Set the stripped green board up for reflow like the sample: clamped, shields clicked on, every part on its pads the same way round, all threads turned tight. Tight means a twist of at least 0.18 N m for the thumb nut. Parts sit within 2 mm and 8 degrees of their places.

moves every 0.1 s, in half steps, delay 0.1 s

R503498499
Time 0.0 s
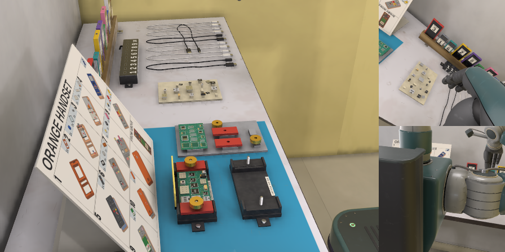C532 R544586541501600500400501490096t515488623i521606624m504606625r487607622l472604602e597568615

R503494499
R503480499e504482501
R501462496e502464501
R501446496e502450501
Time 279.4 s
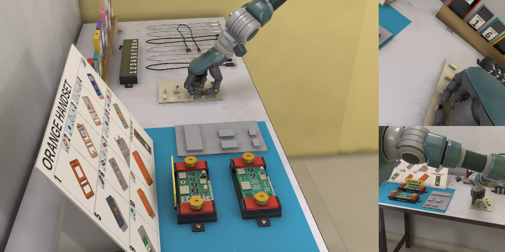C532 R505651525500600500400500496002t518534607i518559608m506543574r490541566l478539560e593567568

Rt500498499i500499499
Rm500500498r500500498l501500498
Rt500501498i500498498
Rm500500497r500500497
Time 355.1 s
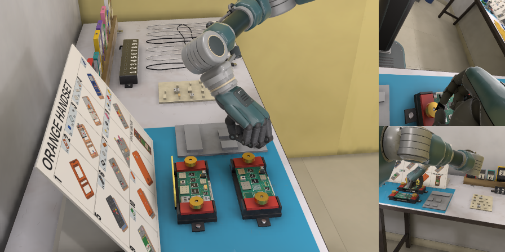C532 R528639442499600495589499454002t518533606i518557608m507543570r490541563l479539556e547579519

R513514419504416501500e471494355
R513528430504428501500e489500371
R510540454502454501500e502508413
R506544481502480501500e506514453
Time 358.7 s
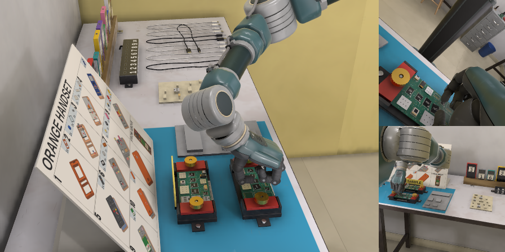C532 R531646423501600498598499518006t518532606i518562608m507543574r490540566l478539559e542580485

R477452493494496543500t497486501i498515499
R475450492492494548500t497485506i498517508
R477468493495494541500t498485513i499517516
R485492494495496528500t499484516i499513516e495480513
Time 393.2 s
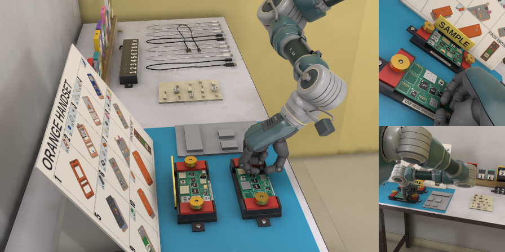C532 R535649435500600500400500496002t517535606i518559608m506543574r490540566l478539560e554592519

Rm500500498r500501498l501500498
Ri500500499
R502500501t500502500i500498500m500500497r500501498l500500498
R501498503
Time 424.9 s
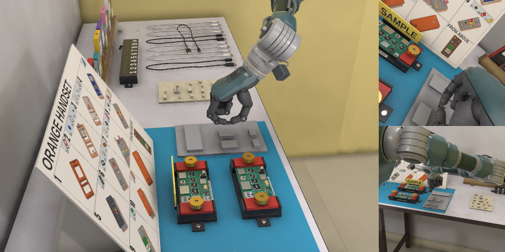C532 R520639463499600500401499490001t518534606i518556608m507544571r490540563l479539557e566580546

R547500370500496500500e449548391
R547500370500496500500e456544383
R546502374501496498500e466540381
R541514387500496500500e479536390
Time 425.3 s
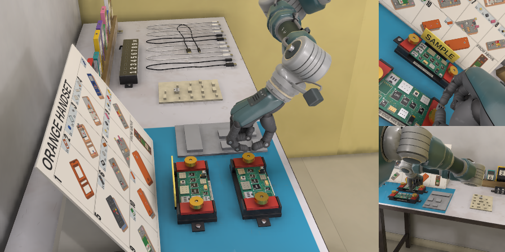C532 R529639437499600500401499487001t518534606i518556608m507544571r490540563l479539557e555590524

R535532406500496500500e492534411
R522542444
R510542474
R502528494
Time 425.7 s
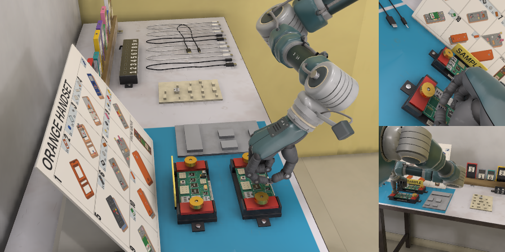C532 R536643418499600500401499484001t518534606i518556608m507544571r490540563l479539557e553596506

hold
hold
hold
R502508501
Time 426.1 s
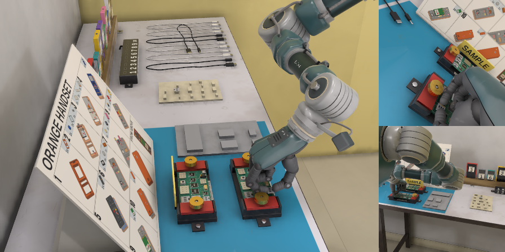C532 R536647418499600500401499484001t518534606i518556608m507544571r490540563l479539557e554598505

R502516501
R502516501
R501506498500498500500
hold
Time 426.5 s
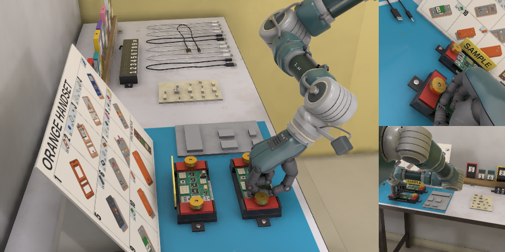C532 R536649418499600500401499484001t518534606i518556608m507544571r490540563l479539557e555599505

hold
R503500499
hold
hold
R503502499
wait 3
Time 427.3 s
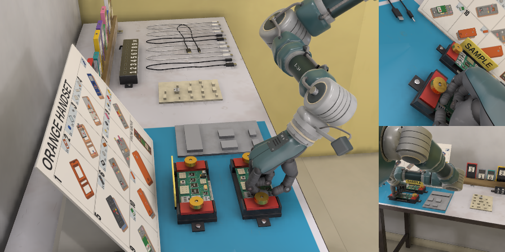C532 R536650418499600500401499483001t518534606i519556608m507544571r490540563l479539557e555599506

R502500501
hold
hold
hold
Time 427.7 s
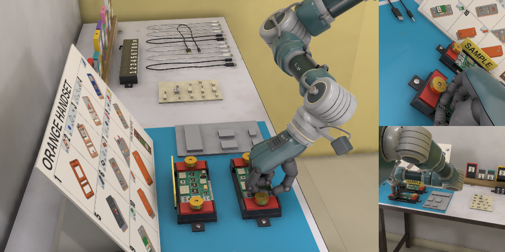C532 R536650418500600500401499483001t518534606i519556608m507544571r490540563l479539557e555599506

Rt500501500
Rt500499500i500499500
Ri500501500
Rt500498500i500502500
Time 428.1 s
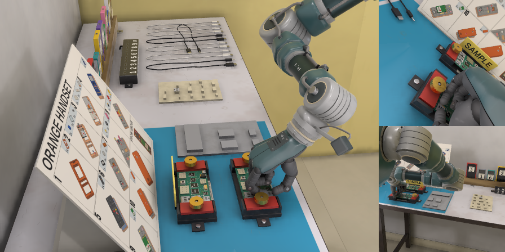C532 R536650418500600500401499483002t518534606i519556608m507544571r490540563l479539557e555599506

Ri500503500
R501498498t501500500
R501494498t500501500
R501488498i500501500
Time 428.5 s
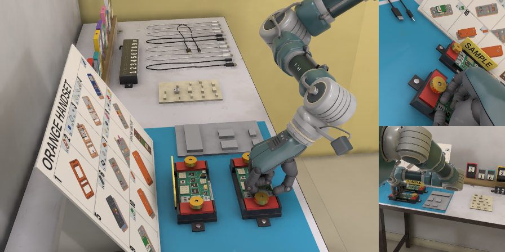C532 R536650418500600500401500483004t518532606i519559608m507544571r490540563l479539557e555599506

R503484499i499502500m500500502r500500502l500500501
R503482499m500500503l500500502
R503486499m500500502
R501492498m500500502r500500502
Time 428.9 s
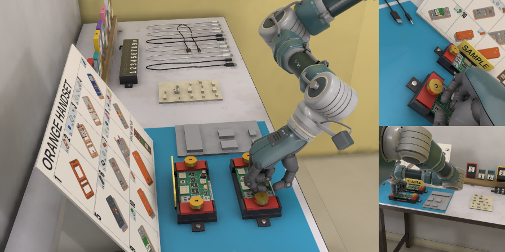C532 R536647418500600500401499483004t518533606i518561608m507544573r490540565l478539558e554598506

Rl501500501
hold
hold
R500478504i500499500e490486503
R496458516500502500500t500497500i500503500e486476514
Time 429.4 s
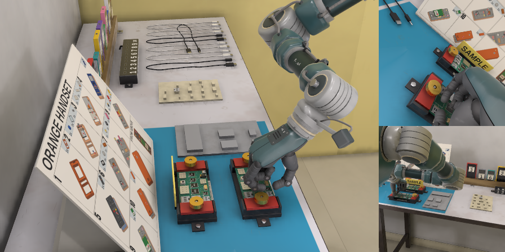C532 R536646418500600500401499483004t518533606i518561608m507544574r490540566l479539559e554598506

R479456552t500495501i500504500
R465472587500504500500t500496500
R451486618e523460617
R449494628500504500500e534454621
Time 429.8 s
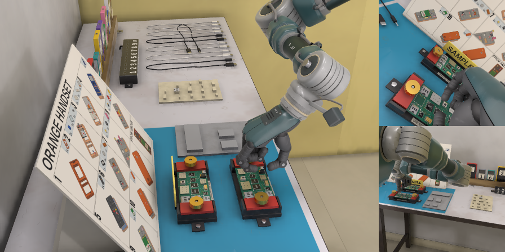C532 R532639428499600500401499485010t518529607i518564608m507544574r490540566l479539559e553593515

R446498631502504501500e543450618
R446500629502504501500e550448608
R446500629500504500500e555446599
R446498631500504500500e559446590
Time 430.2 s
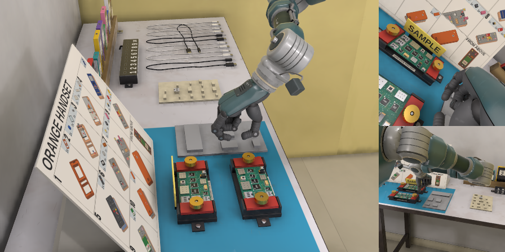C532 R521639454499600500401500488011t518529606i518565608m507544574r490540566l479539559e561583539

R446498631500504500500e559448579
R446498631500504500500e556450565
R446498629499506502500e555454556
R446496629
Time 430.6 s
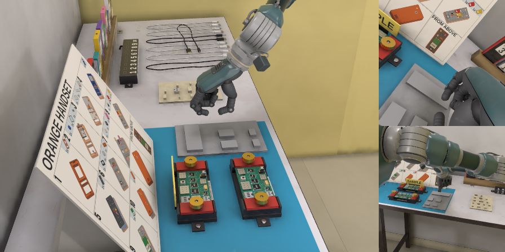C532 R509639481500600500400500490011t518529606i518565608m507544574r490540566l479539559e572573555

R448498630502504501500
R448498632502504501500
R446500631500506500500
R447500627
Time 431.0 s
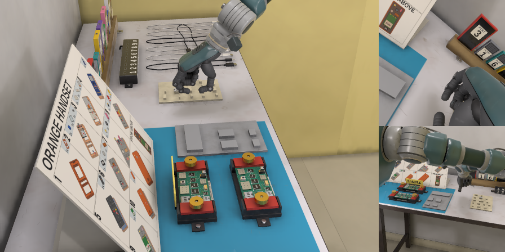C532 R498639507500600500400500493011t518529606i518565608m507544574r490540566l479539559e581565563

R452512614499504502500
R463528593501504503500
R479542554e486506492
R493544519e487512490
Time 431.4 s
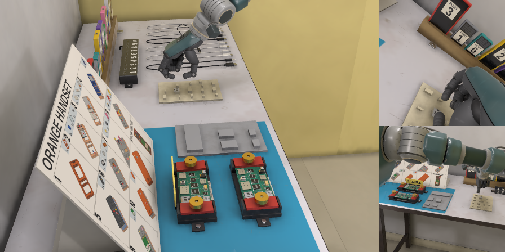C532 R488642531499600499400499497011t518529606i518565608m507544574r490540566l479539559e584564564

R501528498
R505512498
hold
hold
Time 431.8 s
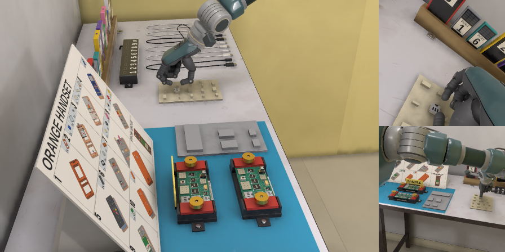C532 R487648533499600500400499497011t518529606i518565608m507544574r490540566l479539559e582565563

hold
R501510496
R501520498
R503522499
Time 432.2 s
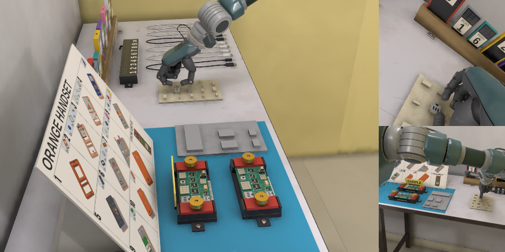C532 R487649533499600500400499497011t518529606i518565608m507544574r490540566l479539559e582565563

R503516499
R503508499
hold
hold
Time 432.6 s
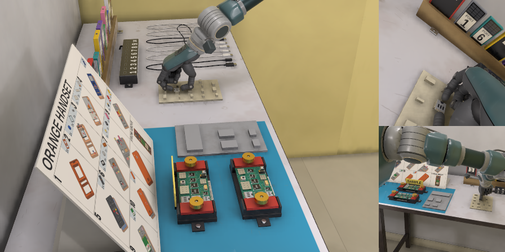C532 R487652534499600500400499497011t518529606i518565608m507544574r490540566l479539559e581567562

hold
hold
hold
R503496497
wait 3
R501500498
R501500498500498500500
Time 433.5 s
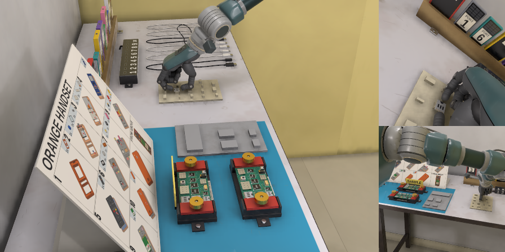C532 R487652533499600500400499497011t518529606i518565608m507544574r490540566l479539559e581567562

R501500498
hold
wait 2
Rt499505500i500495500
hold
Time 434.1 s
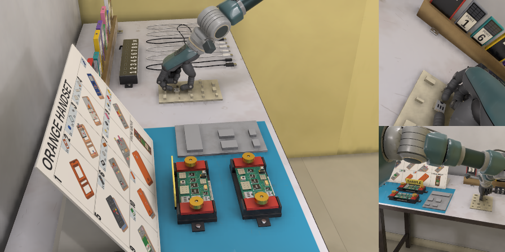C532 R487652534499600500400499496011t518529606i518565608m507544574r490540566l479539559e581567562

Rt500504500i500495500
Ri501495500
Rt500498499i500498499
Rt500501498i500497497m500500497r500500498l500500498
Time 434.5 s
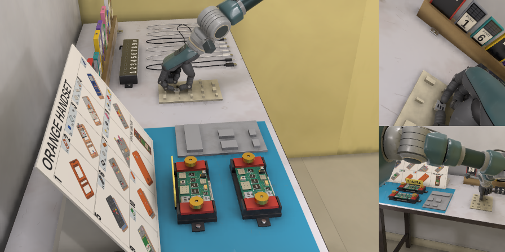C532 R487652534499600500400499496005t517533607i518560609m507544574r490540566l479539559e581567562

Ri500498498r500500497
Rt501504499i501497499m500500497l500500497
R503494499m500500497r500500497
R503488499m500500497r500500497l501501498
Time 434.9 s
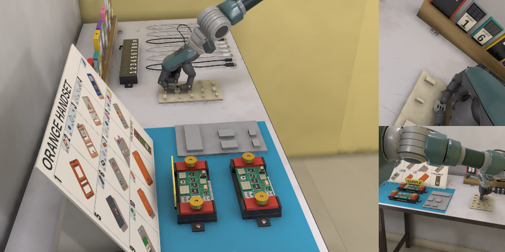C532 R487652534499600500400499496005t517532606i518560608m507544571r490540564l479539557e581567562

R503484497m500500497l501501498
hold
Ri500497499m500500498r500501498l500501498
hold
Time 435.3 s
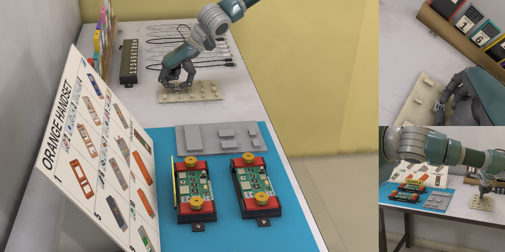C532 R487650533499600500400499496004t518532607i519559608m507544568r490540561l479540555e581566563

hold
R503474499t500502499r500501499
R505450493500496500500i500497499r500501500l500499501
R513436467500476500500m500500501
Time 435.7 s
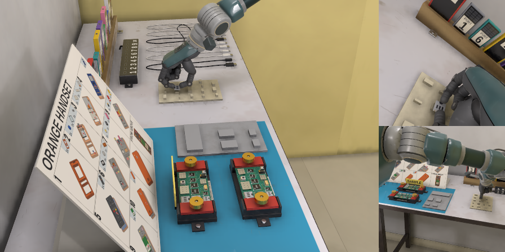C532 R487649534499600500400499496004t518532607i518559608m507544567r490541559l478541553e582566563

R527444431500450500500t499501499i500498499r500500501
R537464401500426500500m500500502r500500501l501500501
R546486385502414501500t500501499r500500502
R550500375502406501500
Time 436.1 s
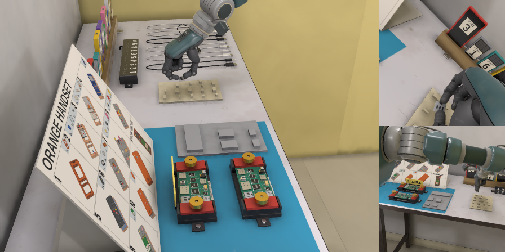C532 R491638522499600500406499467004t517532607i518560608m507544568r490541560l478540555e584561565

R548500373500404500500m500500501l500500501e465512480
R548500373500404500500
R548500373500404500500
R550500374501404498500
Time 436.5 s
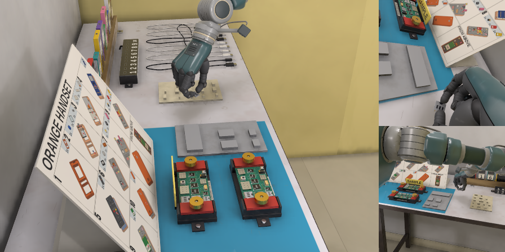C532 R500638498499600500445499417004t518532607i518560608m507544569r490541561l479540556e577564561

R550498374501404498500
R550500375500406500500m500500501r500499501e424528425
R548500375500406500500e421524413
R548500375500406500500e420522399
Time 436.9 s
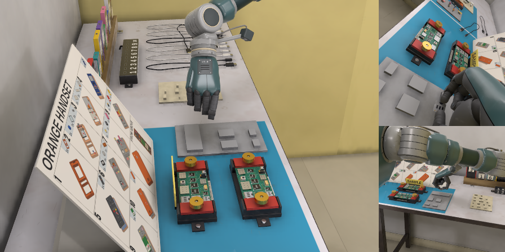C532 R510638473500600500508500400004t518532607i518560608m507544569r490541562l478540556e564570549

R550500375500404500500e421520385
R550498375500406500500
R550500375502406501500
R550500375502406501500
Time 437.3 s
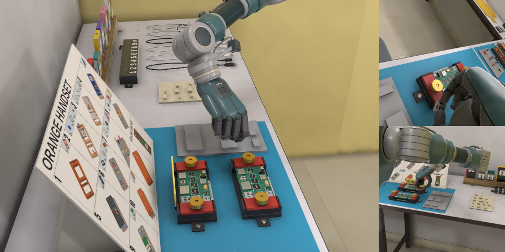C532 R520638448500600499568499426004t518532607i518560608m507544570r490541562l478540556e548574527

R549502377502408501500e458504335
R544512388500416500500e474500339
R538528405500428500500
R526540439500452500500
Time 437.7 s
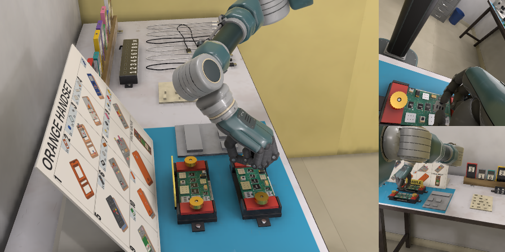C532 R529639424500600500598500481004t518532607i518560608m507544570r490541562l478540556e540575495

R514544471500478500500
R504530495499494502500
hold
hold
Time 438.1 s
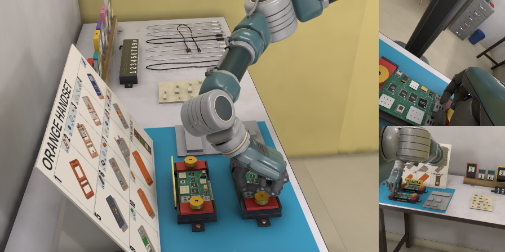C532 R532647416501600500600499503004t518532607i518560608m507544570r490541562l478540556e541578481

hold
R501500498
hold
hold
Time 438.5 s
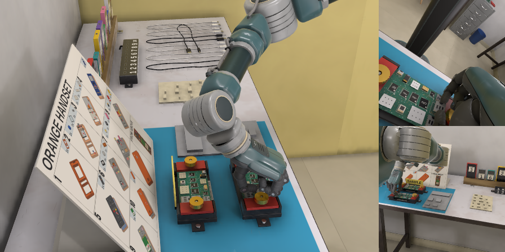C532 R532647417500600500600500503004t518532607i518560608m507544570r490541562l478540556e541578482

R503506499500502500500
R501512498500504500500
R500512500
hold
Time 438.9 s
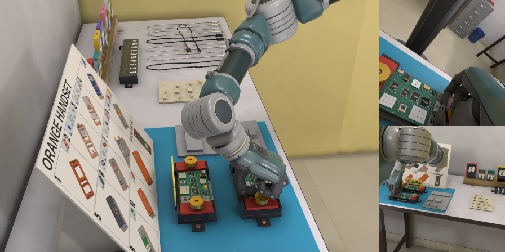C532 R532649416500600500600500501004t518532607i518560608m507544570r490541562l478540556e542579481

hold
hold
hold
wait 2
R500500500
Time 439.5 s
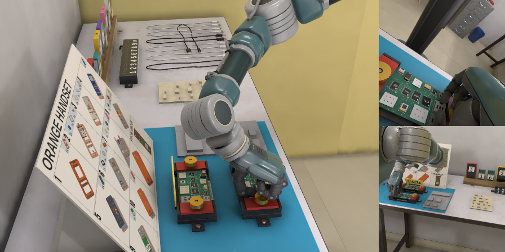C532 R532649417500600500600500501004t518532607i518560608m507544570r490541562l478540556e542579481

hold
hold
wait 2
R503500497
hold
